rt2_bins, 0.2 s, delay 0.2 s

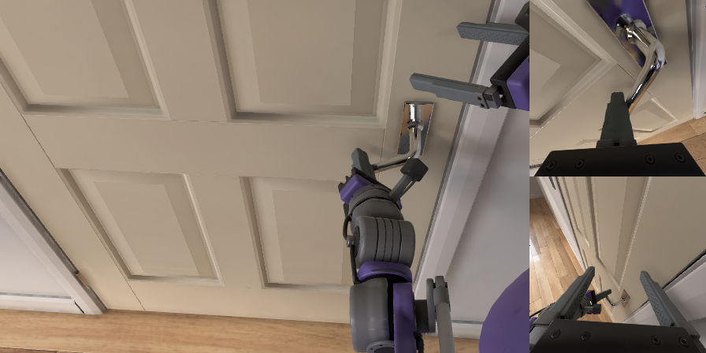R 312 -222 1290, 84 11 -54, 14 -99 1, 80. L 402 -189 969, 67 -50 -55, -74 -41 -54, 0. Camera -6 250 2056, 39 -25 -88, -64 -76 -7

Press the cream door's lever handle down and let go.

0 128 128 128 128 128 128 0 133 132 137 128 128 128 254
